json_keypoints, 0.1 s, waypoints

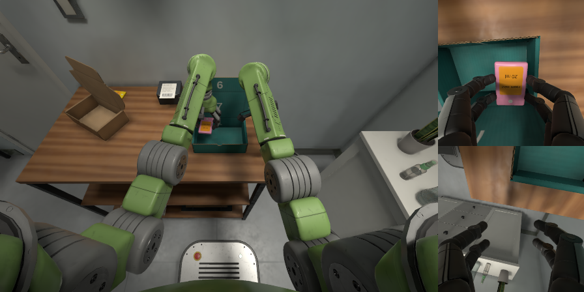R 538 -194 924, -10 -36 -93, 97 15 -17, 79, tips 18 -48 146, 18 47 146, -18 48 146, -18 -48 147. L 603 56 908, 0 0 -100, 10 100 0, 50, tips 18 32 146, 18 -33 146, -18 -33 146, -18 33 146. Base. Head 0 56. Camera 105 0 1480, 55 0 -83, 0 -100 0
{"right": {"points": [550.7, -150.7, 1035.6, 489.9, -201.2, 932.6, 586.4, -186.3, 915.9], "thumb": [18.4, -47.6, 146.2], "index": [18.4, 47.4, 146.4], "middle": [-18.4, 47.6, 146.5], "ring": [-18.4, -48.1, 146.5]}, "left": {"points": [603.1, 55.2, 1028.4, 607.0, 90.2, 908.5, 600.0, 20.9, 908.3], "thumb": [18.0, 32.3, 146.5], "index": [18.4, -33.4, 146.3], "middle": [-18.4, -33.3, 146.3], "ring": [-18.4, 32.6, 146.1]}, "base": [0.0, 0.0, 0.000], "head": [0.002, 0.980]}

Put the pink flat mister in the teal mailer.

{"right": {"points": [551.0, -150.8, 1035.4, 490.0, -201.2, 932.4, 586.9, -186.3, 915.7], "thumb": [18.4, -47.8, 146.1], "index": [18.4, 47.8, 146.4], "middle": [-18.4, 48.0, 146.5], "ring": [-18.4, -48.5, 146.4]}, "left": {"points": [599.0, 9.2, 1015.4, 600.6, 36.2, 895.3, 598.1, -18.5, 895.5], "thumb": [18.0, 21.3, 144.4], "index": [18.4, -14.9, 142.2], "middle": [-18.4, -15.8, 142.4], "ring": [-18.4, 16.4, 142.1]}, "base": [-0.2, 0.1, 0.000], "head": [0.018, 0.982]}
